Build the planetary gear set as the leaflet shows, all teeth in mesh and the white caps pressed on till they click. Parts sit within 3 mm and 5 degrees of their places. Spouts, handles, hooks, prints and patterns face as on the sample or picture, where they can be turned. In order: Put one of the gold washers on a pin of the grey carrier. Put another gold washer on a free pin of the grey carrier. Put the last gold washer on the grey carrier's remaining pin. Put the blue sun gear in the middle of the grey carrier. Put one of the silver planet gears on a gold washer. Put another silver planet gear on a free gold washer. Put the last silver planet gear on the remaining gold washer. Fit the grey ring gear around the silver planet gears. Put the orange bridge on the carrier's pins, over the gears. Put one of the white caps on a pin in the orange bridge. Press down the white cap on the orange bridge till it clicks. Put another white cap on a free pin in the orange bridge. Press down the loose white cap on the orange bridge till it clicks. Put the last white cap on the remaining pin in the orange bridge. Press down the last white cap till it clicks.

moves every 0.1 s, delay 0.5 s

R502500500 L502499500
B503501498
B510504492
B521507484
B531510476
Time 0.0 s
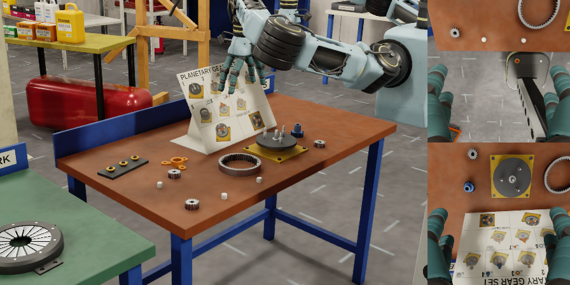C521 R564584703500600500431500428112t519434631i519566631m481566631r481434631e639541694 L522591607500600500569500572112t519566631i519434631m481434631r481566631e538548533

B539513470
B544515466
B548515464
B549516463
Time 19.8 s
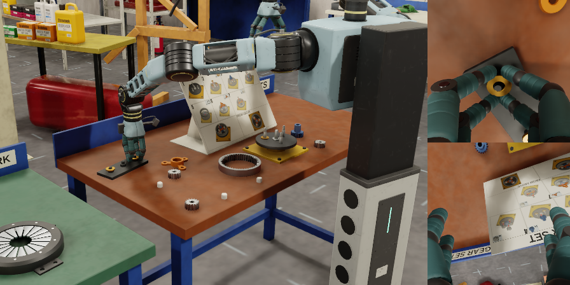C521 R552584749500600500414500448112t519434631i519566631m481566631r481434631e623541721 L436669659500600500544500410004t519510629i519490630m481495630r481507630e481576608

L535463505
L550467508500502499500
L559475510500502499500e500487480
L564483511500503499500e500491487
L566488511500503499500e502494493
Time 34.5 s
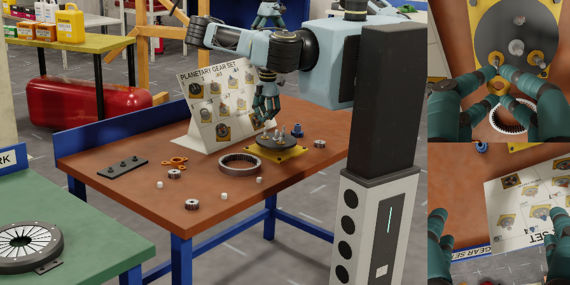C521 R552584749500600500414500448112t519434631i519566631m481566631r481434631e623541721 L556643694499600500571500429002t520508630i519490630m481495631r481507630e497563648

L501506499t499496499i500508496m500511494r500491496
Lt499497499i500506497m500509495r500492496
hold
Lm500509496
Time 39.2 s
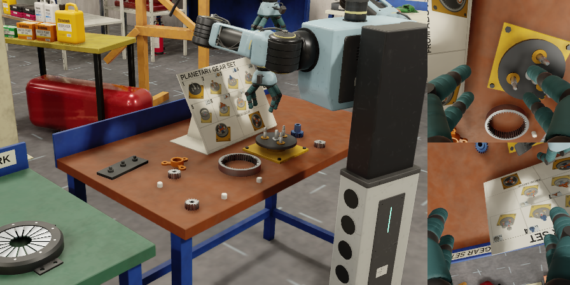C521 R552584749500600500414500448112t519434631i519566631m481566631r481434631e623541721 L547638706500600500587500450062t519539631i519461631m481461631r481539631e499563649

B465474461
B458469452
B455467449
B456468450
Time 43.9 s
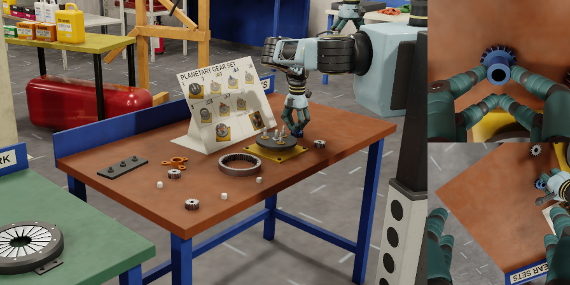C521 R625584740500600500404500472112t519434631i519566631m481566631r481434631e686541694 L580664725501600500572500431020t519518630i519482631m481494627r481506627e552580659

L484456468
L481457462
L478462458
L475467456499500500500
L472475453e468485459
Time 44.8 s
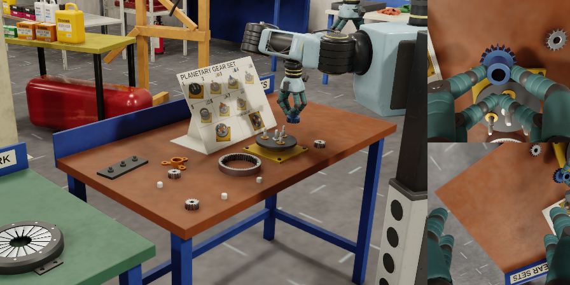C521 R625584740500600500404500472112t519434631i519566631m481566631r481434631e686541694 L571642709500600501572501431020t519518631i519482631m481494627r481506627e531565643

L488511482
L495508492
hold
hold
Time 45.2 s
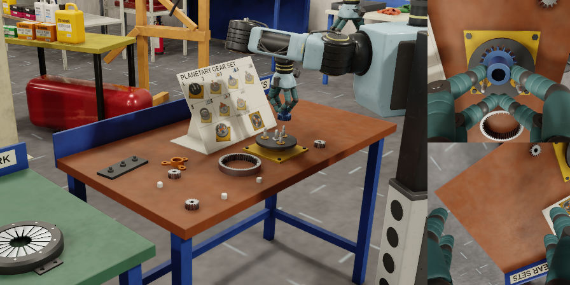C521 R625584740500600500404500472112t519434631i519566631m481566631r481434631e686541694 L560637693500600501572500431020t519518631i519482631m481494627r481506627e520563627

hold
hold
hold
hold
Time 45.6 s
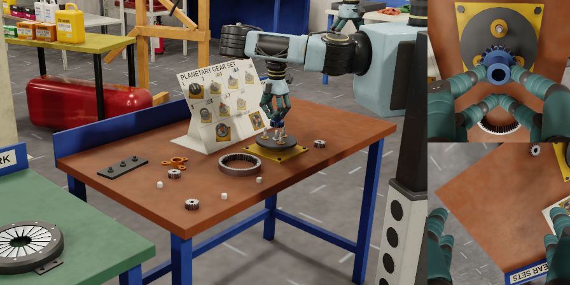C521 R625584740500600500404500472112t519434631i519566631m481566631r481434631e686541694 L555641687500600500572500431020t519518631i519481631m481494627r481506627e518565622

L502498499
L503498499
hold
hold
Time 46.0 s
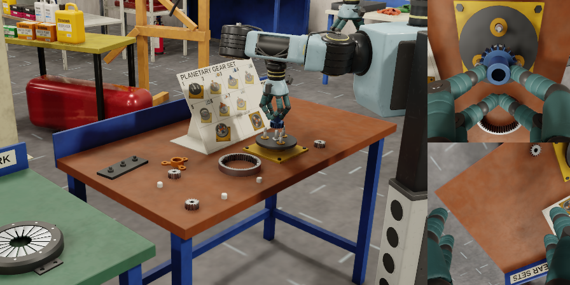C521 R625584740500600500404500472112t519434631i519566631m481566631r481434631e686541694 L555641687500600500572500431020t519518631i519481631m481494627r481506627e518565622

hold
L501504500
L501510500
L501514499
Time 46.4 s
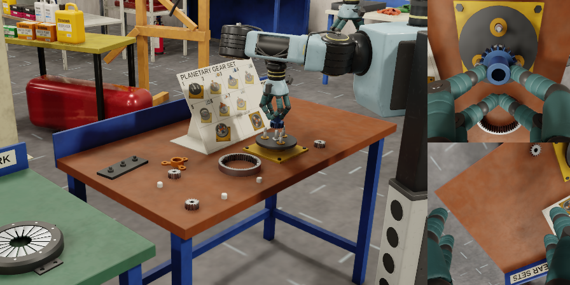C521 R625584740500600500404500472112t519434631i519566631m481566631r481434631e686541694 L555641687500600500572500431020t519518631i519482631m481494627r481506627e518565622

L501514499
L501514499
L501514499
L501513499e501503506
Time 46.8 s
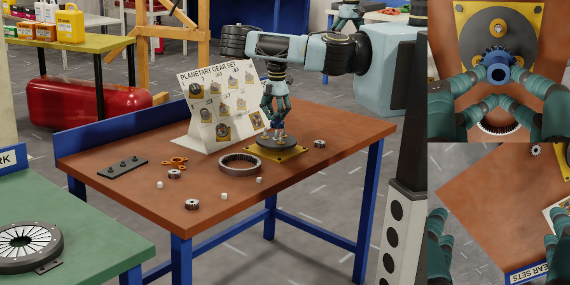C521 R625584740500600500404500472112t519434631i519566631m481566631r481434631e686541694 L555643687500600500572499431020t519518631i519481631m481494627r481506627e519565623

L501511499e502501506
L501507499
hold
hold
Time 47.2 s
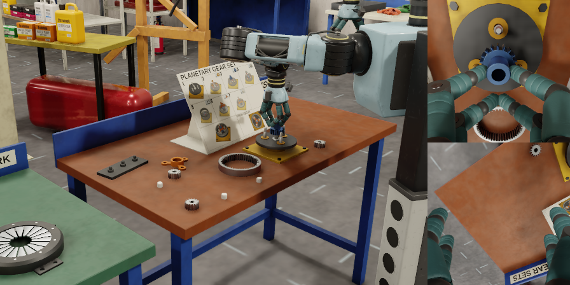C521 R625584740500600500404500472112t519434631i519566631m481566631r481434631e686541694 L555649687500600500572500431020t519518631i519481631m481494627r481506627e519567624

Lt500489496i500517493m500507496r500493496
L501497499t500496499i500506498m500502499r500498499
L501488499t500501500i500499500m500499500r500501500
L499479498t500503500i500497500m500497500r500503500
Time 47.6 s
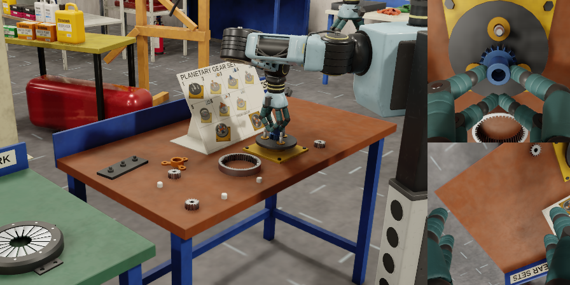C521 R625584740500600500404500472112t519434631i519566631m481566631r481434631e686541694 L555652687500600500572500431020t519518630i519481631m481494627r481506627e519568625

L487476489500497501500t500505500i500496500m500495500r500505500
L472480479500494501500t500516500i500484500m500478503r500522503
L459492470500491500500t500520500i500480500m500470504r500529504
L452502466500489500500i500484500m500474503r500526503
L450509463500488500500t500508500m500484501r500516501
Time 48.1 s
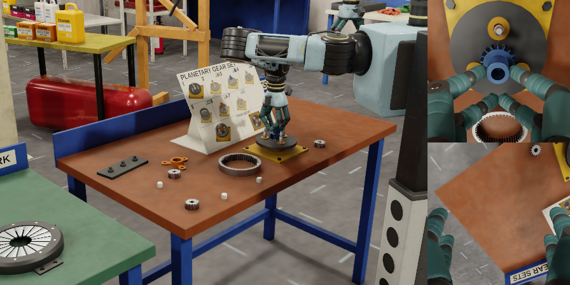C521 R625584740500600500404500472112t519434631i519566631m481566631r481434631e686541694 L555649687500600500572500431024t519519631i519479631m481492627r481508627e519567624

L450511463499487500500r500508500
L450511464499486501500i500499500m500496500r500504500
L450511464499486501500
L451511464500486501500
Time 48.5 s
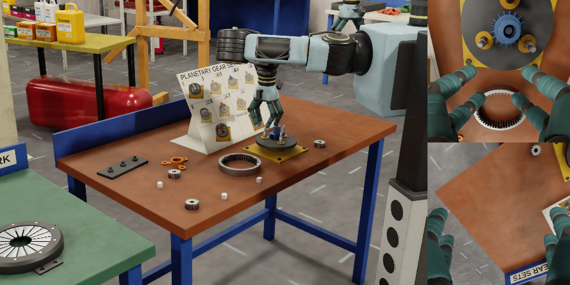C521 R625584740500600500404500472112t519434631i519566631m481566631r481434631e686541694 L539645676500600501580500440063t519539631i519461631m481465631r481535631e515567608

L450510464500485501500
L450510463500485501500
L450510464500485501500
L451511464500486501500e506503482
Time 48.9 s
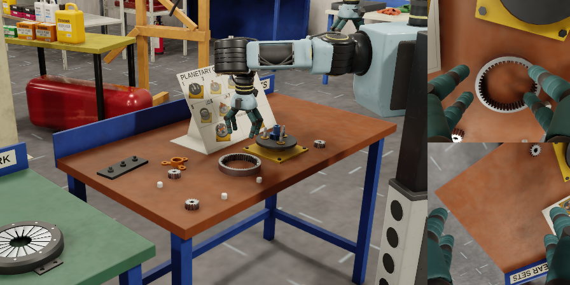C521 R625584740500600500404500472112t519434631i519566631m481566631r481434631e686541694 L523649664500600500588500453066t519541631i519459631m481460631r481540631e515569592

L450511464499487501500e505505488
L450511464500488500500
L451511465500489501500
L454512466500490501500
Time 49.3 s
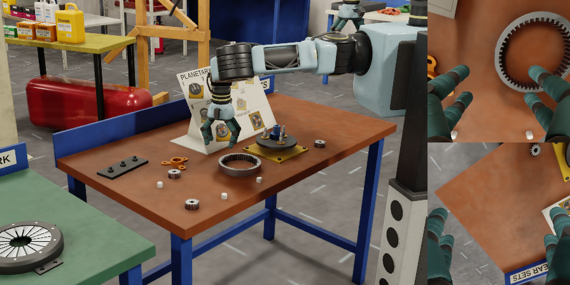C521 R625584740500600500404500472112t519434631i519566631m481566631r481434631e686541694 L501654650500600501596500472066t519541631i519459631m481459631r481540631e517570580

L458513470500492501500
L469513478
L481512486
L492508494
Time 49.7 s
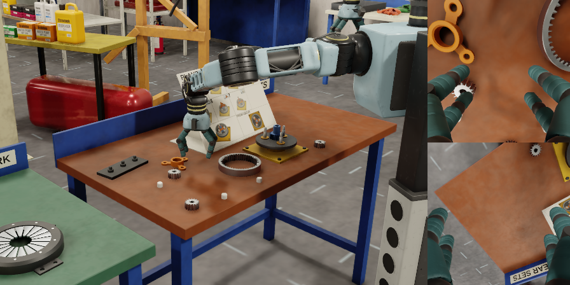C521 R625584740500600500404500472112t519434631i519566631m481566631r481434631e686541694 L485658638501600500599499486066t519541631i519459631m481459631r481540631e518572576

hold
hold
hold
L502502498500497501500
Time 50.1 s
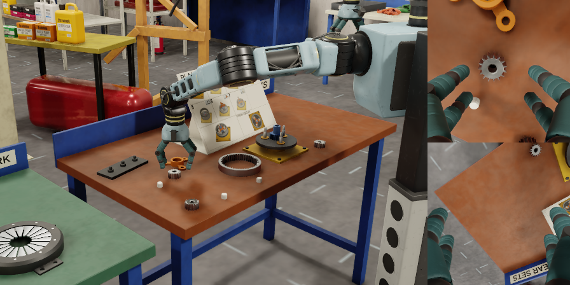C521 R625584740500600500404500472112t519434631i519566631m481566631r481434631e686541694 L472663630501600501600499493066t519541631i519459631m481459631r481540631e518572579

L503505496500495500500
L503509496500493500500
L502511497500492500500
L502512498
L501512500500497501500
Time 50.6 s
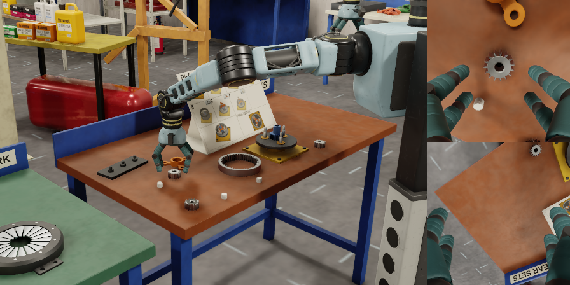C521 R625584740500600500404500472112t519434631i519566631m481566631r481434631e686541694 L471664629500600500600500493066t519541631i519459631m481459631r481540631e517572579

L501508499
hold
L502499499500500500500
hold
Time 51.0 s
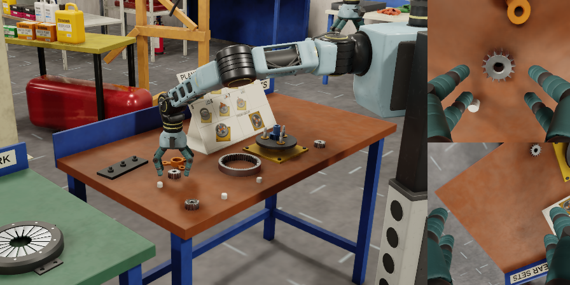C521 R625584740500600500404500472112t519434631i519566631m481566631r481434631e686541694 L472668628500600500600500502066t519541631i519459631m481459631r481540631e517572581

hold
L501499500
hold
Lt500488500i500512500m500512500r500488500
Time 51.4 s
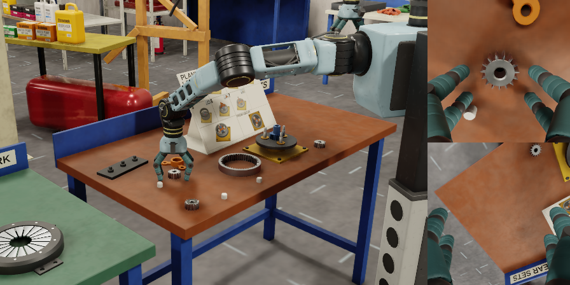C521 R625584740500600500404500472112t519434631i519566631m481566631r481434631e686541694 L472670628500600500600500503066t519541631i519459631m481459631r481540631e517572582

hold
Lt500488500i500512500m500512500r500488500
Lt500488500i500512500m500512500r500488500
Lt500498499i500504499m500504499r500496499
Lt500495498i500509497m500509497r500491497
